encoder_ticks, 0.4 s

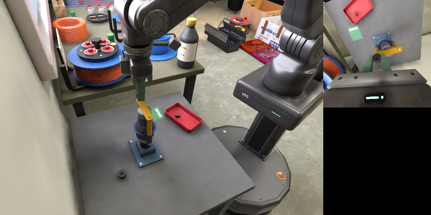R joints 13 44 75 0 62 -168, 589 -184 916, 0 0 -100, 42 91 0, 23. Torso joints 429. Base. Camera 818 179 1265, -47 -55 -69, -78 62 4
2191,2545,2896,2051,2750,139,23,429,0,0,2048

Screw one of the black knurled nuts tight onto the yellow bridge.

2188,2551,2901,2045,2738,221,0,429,0,0,2048
